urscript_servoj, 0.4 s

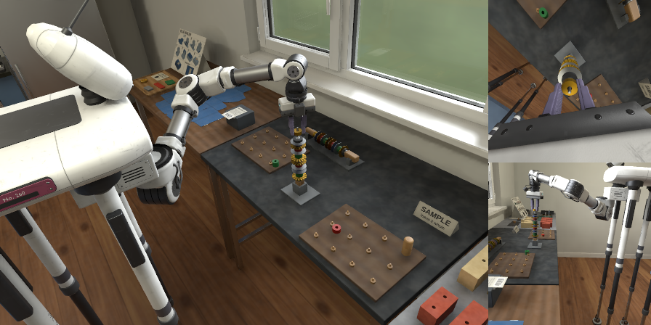R joints -52 113 78 94 66 100 -116, 735 6 285, 0 1 -100, 94 -35 -1, 27. Torso joints 680. Base. Camera 167 -838 902, 31 75 -58, 88 -47 -13
servoj([-0.9090, 1.9687, 1.3660, 1.6449, 1.1546, 1.7379, -2.0238])
rq_move(192)
set_torso([0.680])
set_base([0.000, 0.000, 0.0000])

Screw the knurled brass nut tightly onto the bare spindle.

servoj([-0.9119, 1.9544, 1.3819, 1.6640, 1.1681, 1.7175, -2.0299])
rq_move(203)
set_base([0.000, 0.000, -0.0001])
